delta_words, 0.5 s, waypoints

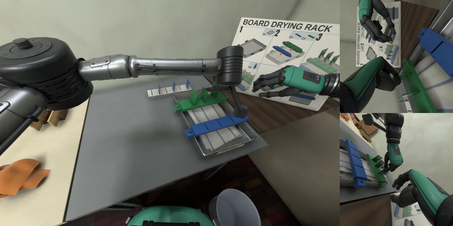R 326 264 329, -38 79 48, -77 -56 31, 20, tips 15 29 124, 23 64 125, 6 64 125, -10 40 66, -21 39 59. L 180 280 366, -22 79 57, -93 1 -38, 0, tips 15 -39 124, 17 -50 125, 7 -45 63, -10 -43 56, -22 -42 51. Base. Head 1 32. Camera 369, -1 76 65, 100 1 0

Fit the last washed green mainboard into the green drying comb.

R right 0 open 1t500500500i500500500m500500500r500500499l500500499 L right 2 down 7 near 6 tipaway 5 tipleft 2 open 1t506473487i505525486m500500500r500501500l501500500 B500500500
